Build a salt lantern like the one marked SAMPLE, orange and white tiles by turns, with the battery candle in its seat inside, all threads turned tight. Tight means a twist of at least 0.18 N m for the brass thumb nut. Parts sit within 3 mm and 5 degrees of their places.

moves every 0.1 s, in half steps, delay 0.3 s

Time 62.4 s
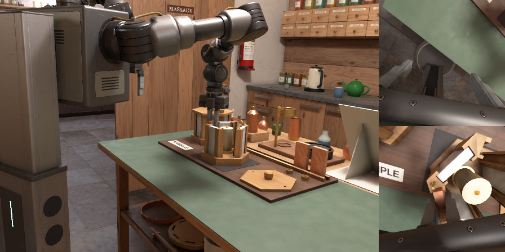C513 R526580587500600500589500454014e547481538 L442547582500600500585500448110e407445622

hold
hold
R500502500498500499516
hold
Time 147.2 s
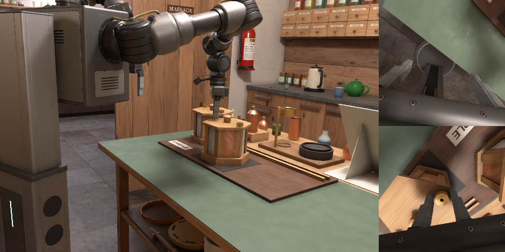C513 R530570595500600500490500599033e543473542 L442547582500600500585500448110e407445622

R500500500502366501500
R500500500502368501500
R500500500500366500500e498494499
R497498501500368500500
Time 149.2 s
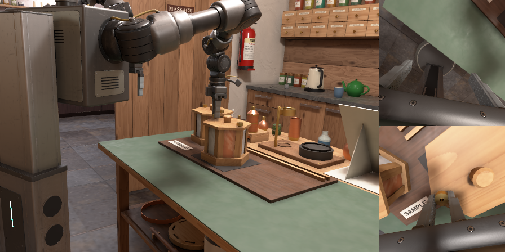C513 R529570595500600500519500402023e542470543 L442547582500600500585500448110e407445622

R500500500500632500500
R500500500500634500500
R500500500500634500500e508518495
R500500500500632500500
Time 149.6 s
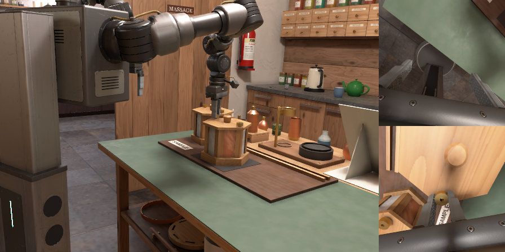C513 R529570595500600500442500419023e543475542 L442547582500600500585500448110e407445622

R498500499500632500500e503510499
R498500499500632500500e500502500
R498500499500632500500
R498500499500634500500e497494501
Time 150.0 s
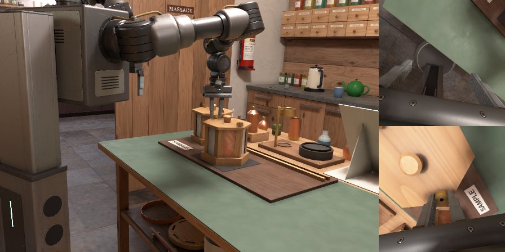C513 R530570596500600500400500494023e545479541 L442547582500600500585500448110e407445622

R498500499500632500500
R498500499500632500500e500500500
R498500499500632500500e499498502
R498500499500632500500
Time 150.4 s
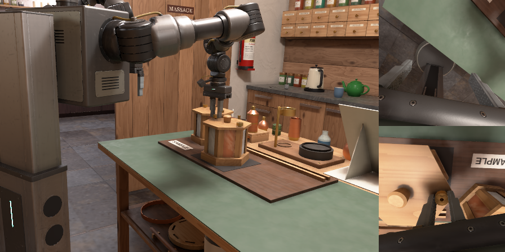C513 R530570595500600500425500566023e545479541 L442547582500600500585500448110e407445622

R497500501500632500500e500500500
R497500501500632500500e499498502
R497500501500632500500
R497500501500632500500e500500500
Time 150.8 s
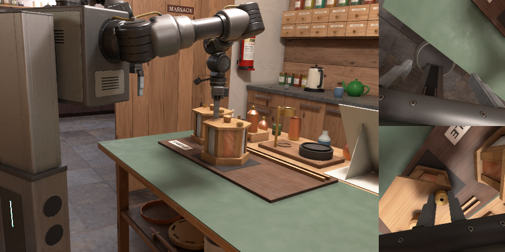C513 R530570595500600500515500599023e545479541 L442547582500600500585500448110e407445622

R497500501500634500500e500498500
R499500502500634500500
R499500502500632500500e500498500
R499500502502624501500
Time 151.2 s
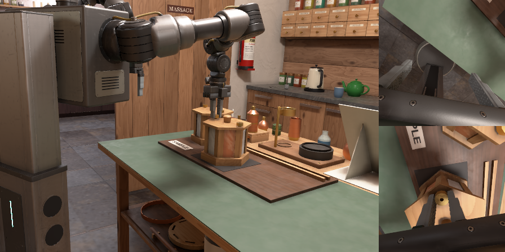C513 R530570595500600500586500550023e545479541 L442547582500600500585500447110e407445622

R499500502502584501500e498494499
hold
R499500502500508500500
hold
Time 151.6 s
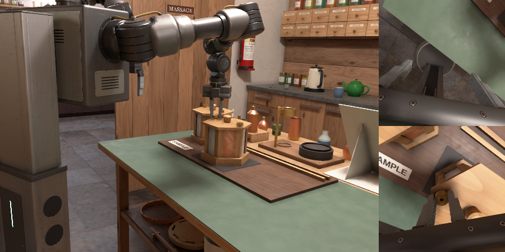C513 R529570595500600500595500469023e545479541 L442547582500600500585500448110e407445622

hold
hold
R499500502500498500510
hold
hold
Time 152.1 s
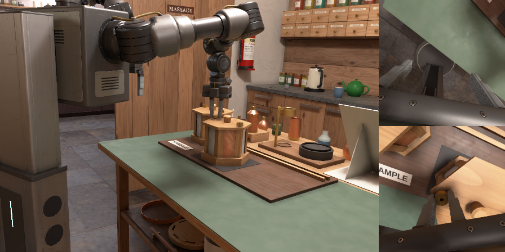C513 R529570595500600500592500461023e545479541 L442547582500600500585500448110e407445622

hold
R501500498500474500500
R501500498500426500500
R500500500500388500500
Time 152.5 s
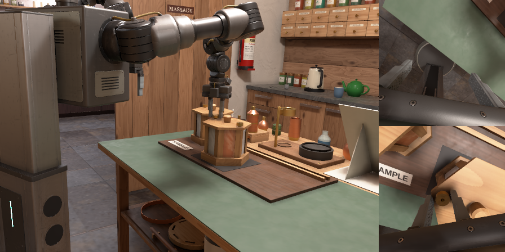C513 R529570596500600500592500462033e545479541 L442547582500600500585500448110e407445622

R500500500500372500500e493480503
R500500500500368500500
R500498500500368500500
R498500499500368500500e491476504
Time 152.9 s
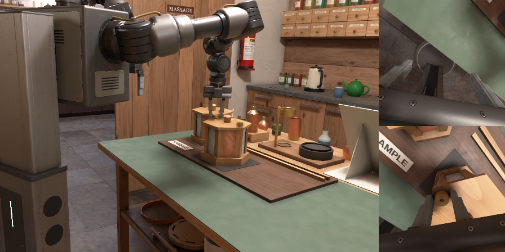C513 R529570595500600500599500512033e544478541 L442547582500600500585500448110e407445622

R498500499500368500500e497490501
R500498500500368500500
R500500500500366500500e504506498
R500500500500366500500
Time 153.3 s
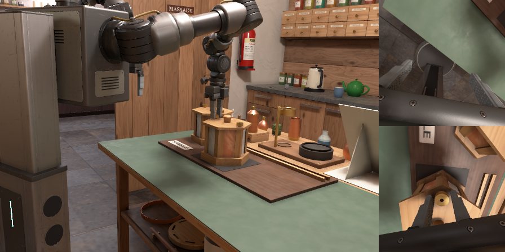C513 R530570595500600500553500585033e543474542 L442547582500600500585500448110e407445622

R498500499500368500500
R500498500500368500500e501500498
R500500500500368500500
R500500500500366500500e504508498
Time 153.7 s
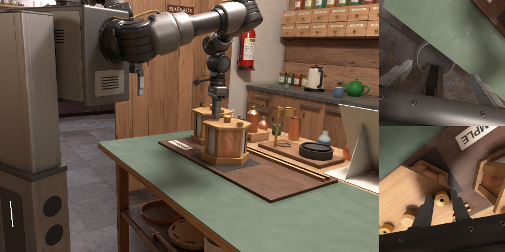C513 R530570595500600500467500594033e543473542 L442547582500600500585500448110e407445622

R500500500500368500500
R500500500500368500500e502502497
R500500500500368500500e501502498
R498500499500368500500
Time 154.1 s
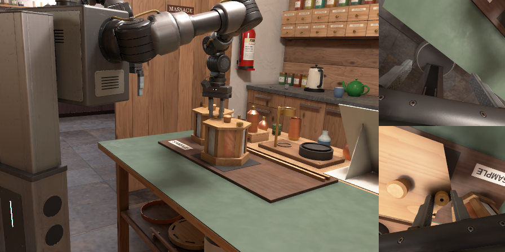C513 R529570595500600500406500534033e543473542 L442547582500600500585500448110e407445622

R500500500500368500500e501500498
R500498500500368500500
R500500500500368500500e504506498
R500500500500368500500
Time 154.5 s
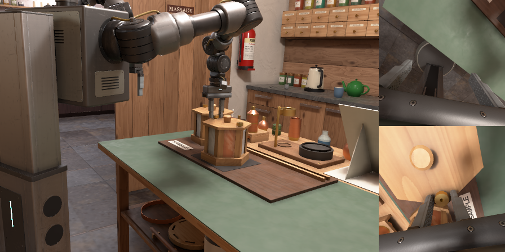C513 R530570595500600500414500448033e543473542 L442547582500600500585500448110e407445622

R500500500500368500500
R500498500500396500484
R498498499500442500500
hold
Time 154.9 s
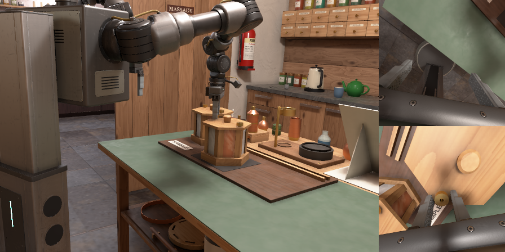C513 R530571595500600500486500401033e543473542 L442547582500600500585500448110e407445622

R500500500500498500500
hold
hold
R500500500500526500500
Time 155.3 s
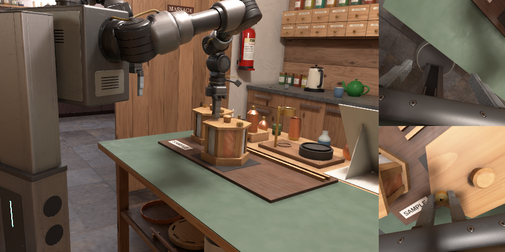C513 R529570595500600500523500403024e542471542 L442547582500600500585500448110e407445622

R500500500500574500490
R500500500500614500500
R500500500500630500500
R500500500500632500500
R500500500500632500500
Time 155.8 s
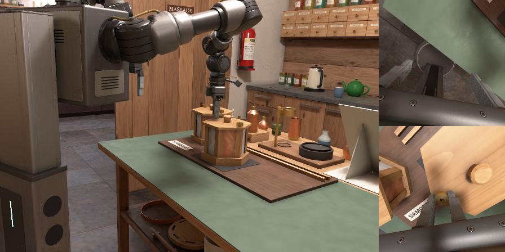C513 R529570595500600500503500400024e543472542 L442547582500600500585500448110e407445622

R500500500500632500500
R500500500500632500500e508520495
R500500500502634501500e502504497
R498500499500632500500e499494497
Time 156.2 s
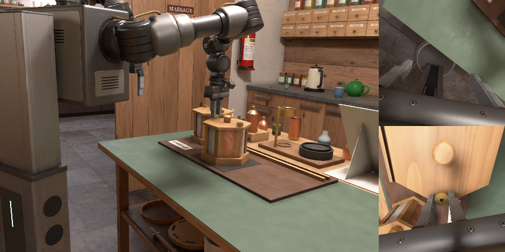C513 R529570595500600500425500434024e544477541 L442547582500600500585500448110e407445622

R498500499500630500500
R498500499500632500500e500498500
R500500500500632500500
R500500500500632500500e500498500
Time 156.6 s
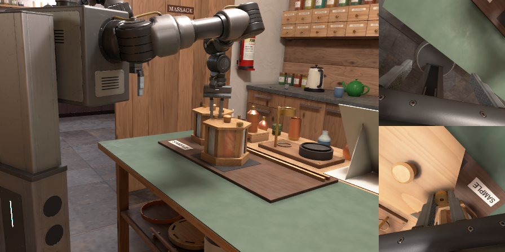C513 R530570596500600500401500516024e545479541 L442547582500600500585500447110e407445622

R500500500500632500500e500498500
R500500500500634500500
R500500500500634500500e500500500
R500500500500632500500e498494499
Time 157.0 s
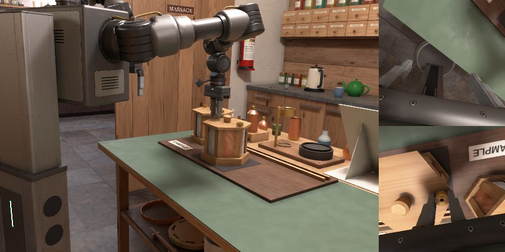C513 R530570595500600500450500587023e545480541 L442547582500600500585500448110e407445622

R500500500500632500500
R500500500500630500500e500500500
R500500500500630500500e500498500
R500500500500632500500
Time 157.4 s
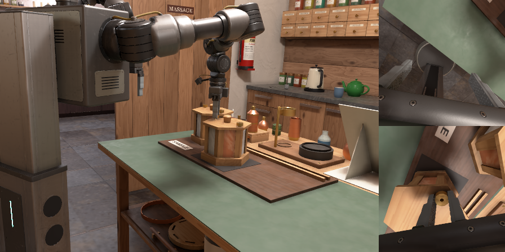C513 R529570595500600500537500593023e545479541 L442547582500600500585500447110e407445622

R500500500500634500500e500500500
R500500500500632500500e500498500
R500500500500606500500
R500500500500558500500
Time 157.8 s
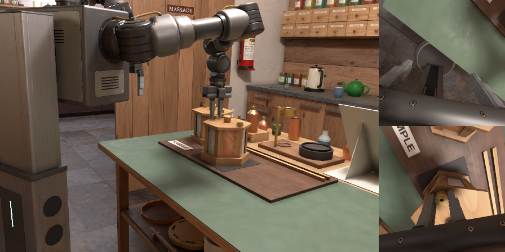C513 R530570595500600500595500530023e545480541 L442547582500600500585500448110e407445622

hold
hold
hold
R498500499500500500510
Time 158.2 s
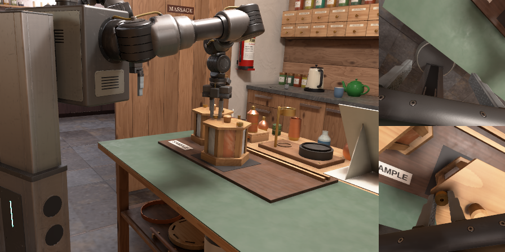C513 R530570595500600500593500462023e545480541 L442547582500600500585500448110e407445622

hold
hold
hold
R500500500500474500500
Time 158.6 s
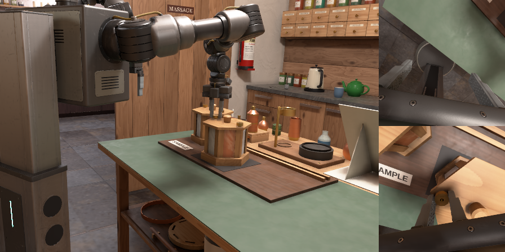C513 R529571595500600500592500461032e545480541 L442547582500600500585500448110e407445622

R500500500500428500500
R500500500500390500500e493480503
R500500500500374500500
R499498502500372500500
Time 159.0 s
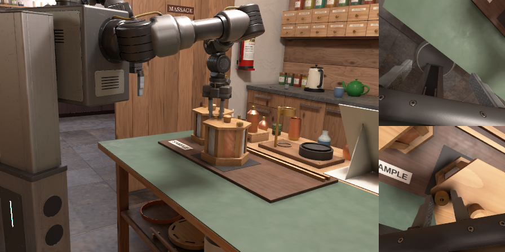C513 R529571595500600500596500471033e546480541 L442547582500600500585500448110e407445622

R499498502500374500500e492480505
R500498500500372500500
R501500498500370500500
R498500499500372500500
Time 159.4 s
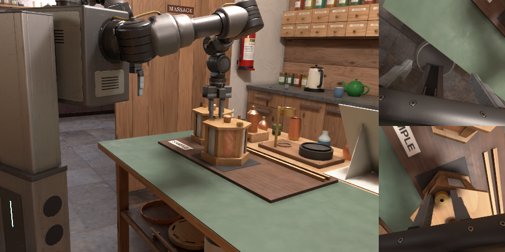C513 R529571595500600500586500551033e544477541 L442547582500600500585500448110e407445622

R500500500502374501500
R500500500500372500500e501500498
R500500500500374500500
R500500500500372500500e501502498
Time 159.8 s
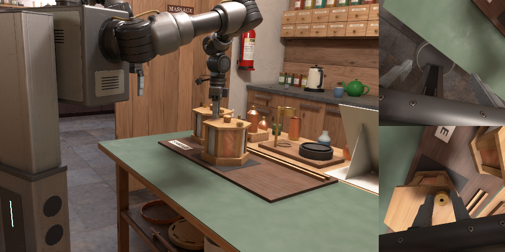C513 R529571595500600500516500599033e543473542 L442547582500600500585500448110e407445622

R500498500502372501500e504508498
R498500499500372500500
R498500499501372498500e501500498
R500500500501370498500
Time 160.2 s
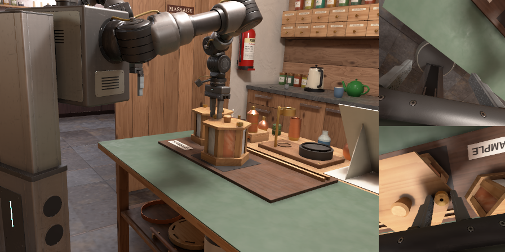C513 R530571595500600500445500583033e542473542 L442547582500600500585500448110e407445622

R500498500500372500500
R499498502500374500500e503506499
R500500500500374500500
R500500500500372500500e504508498
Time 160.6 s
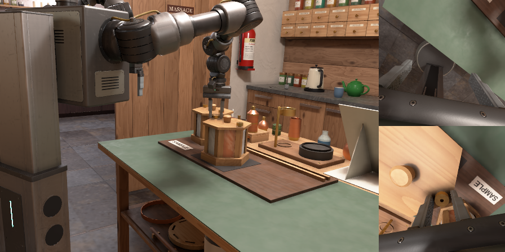C513 R529571595500600500401500512033e543473542 L442547582500600500585500448110e407445622

R501500498500370500500
R498500499500398500484
R500500500500444500500
hold
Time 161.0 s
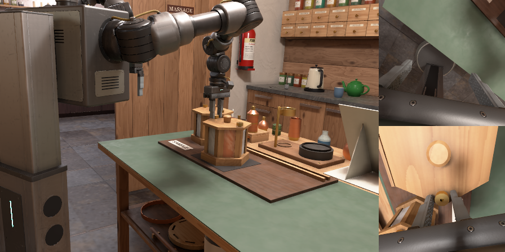C513 R529571595500600500434500425033e543473542 L442547582500600500585500448110e407445622

hold
R500500500500528500500
R500500500500574500491
R500500500499612502500
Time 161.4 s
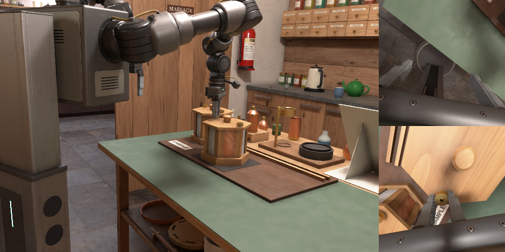C513 R529571595500600500465500406023e542472542 L442547582500600500585500448110e407445622

R500500500499628502500
R500500500500630500500
R500500500500632500500
R500500500500630500500
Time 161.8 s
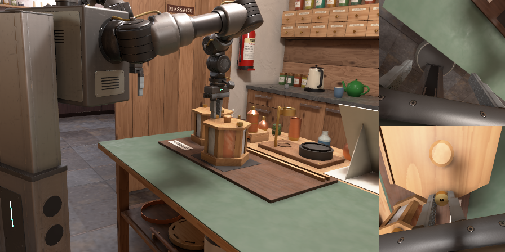C513 R529571595500600500423500436023e543475542 L442547582500600500585500448110e407445622

R500500500500632500500e501502498
R500500500500632500500
R498500499500630500500e501500498
R498500499500630500500e501498498
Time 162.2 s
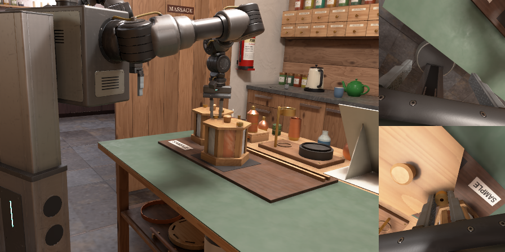C513 R530571595500600500402500519023e545479541 L442547582500600500585500448110e407445622

R498500499500630500500e500498500
R498500499500632500500e501500498
R498500499500632500500e499498502
R498500499500630500500
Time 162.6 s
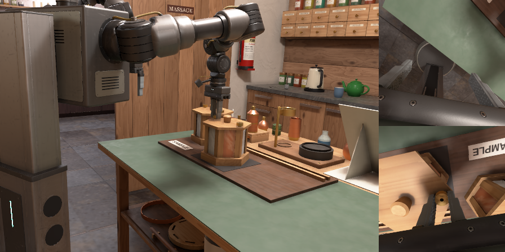C513 R530571595500600500452500588023e545479541 L442547582500600500585500448110e407445622

R497500501500630500500e501502498
R499500502500630500500e498494499
R499498502500632500500
R499498502500606500500
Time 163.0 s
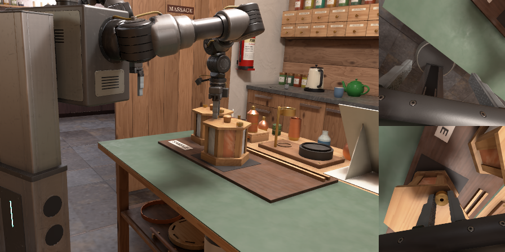C513 R530571595500600500538500593023e545479541 L442547582500600500585500448110e407445622

R499498502500558500500
hold
hold
hold
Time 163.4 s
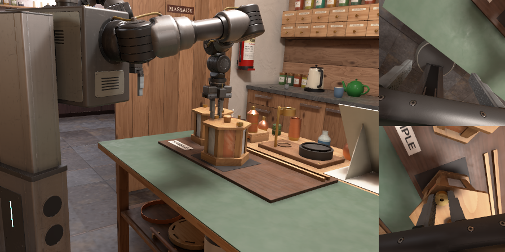C513 R530571595500600500592500540023e545480541 L442547582500600500585500447110e407445622

R499498502500540500500e496484502
R499498502500578500500
R499498502500602500500e501498498
R499498502500598500500
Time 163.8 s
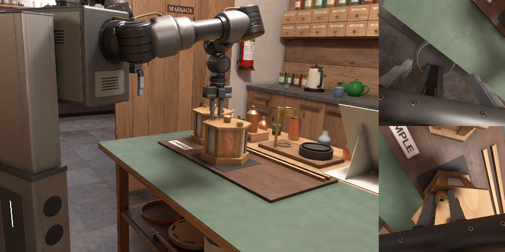C513 R530571595500600500593500536023e545481541 L442547582500600500585500448110e407445622

R500498500500568500500
hold
hold
hold
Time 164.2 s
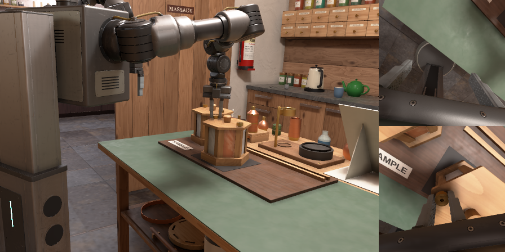C513 R530571596500600500597500476025e545480541 L442547582500600500585500448110e407445622

hold
hold
R499498497
hold
R499498497500502500500
hold
hold
R499498497500502500518
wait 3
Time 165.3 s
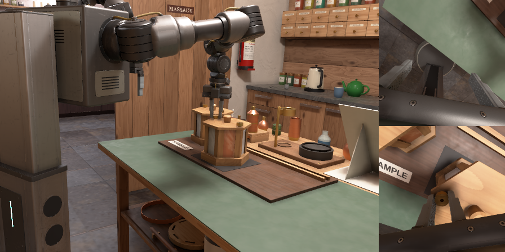C513 R530571596500600500595500470024e546481541 L442547582500600500585500448110e407445622

hold
hold
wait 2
R499500502
hold
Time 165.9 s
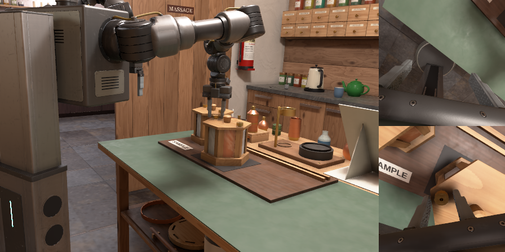C513 R530570595500600500595500469042e546481540 L442547582500600500585500447110e407445622

hold
hold
R498488499e496480500
R499470497e492460497
R502446494500496500500e494448487
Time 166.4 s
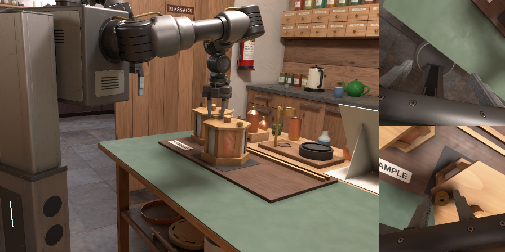C513 R530571595500600500595500469042e546481541 L442547582500600500585500448110e407445622

R503430483500490500500e498446473
R511416460500478500500e502434452
R520410439500466500500e504424429
R524412425500458500500e506428416
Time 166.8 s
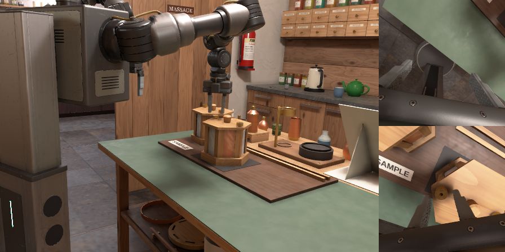C513 R530564595500600500595500470042e545475540 L442547582500600500585500448110e407445622

R523424422500456500500e510450414
R521450430499460502500e511474426
R516474444497468501500
R510502466497480501500
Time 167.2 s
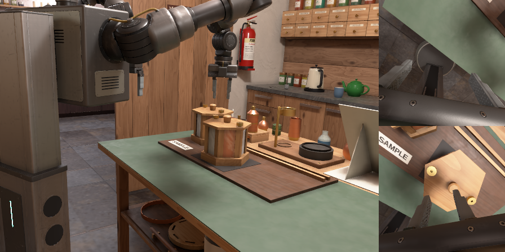C513 R534547583500600501600500493042e546461527 L442547582500600500585500448110e407445622

R505514484
R502516497
hold
hold
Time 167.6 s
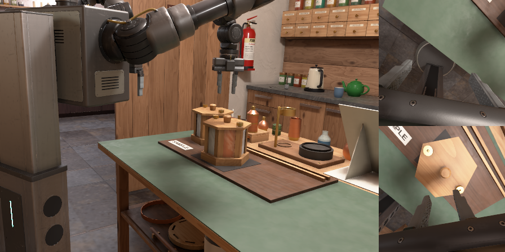C513 R536543573500600500599500512042e548458515 L442547582500600500585500448110e407445622

hold
hold
hold
hold
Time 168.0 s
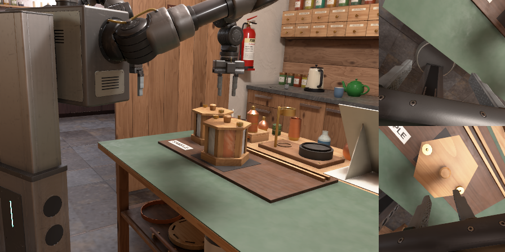C513 R537544573500600500599500512042e548459515 L442547582500600500585500448110e407445622

hold
hold
hold
hold
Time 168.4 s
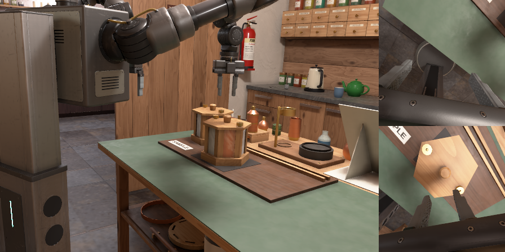C513 R537544573500600500599500512042e548459515 L442547582500600500585500448110e407445622

hold
hold
hold
hold
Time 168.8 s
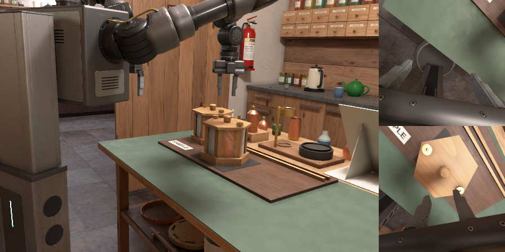C513 R537544573500600500599500512042e548459515 L442547582500600500585500448110e407445622

done
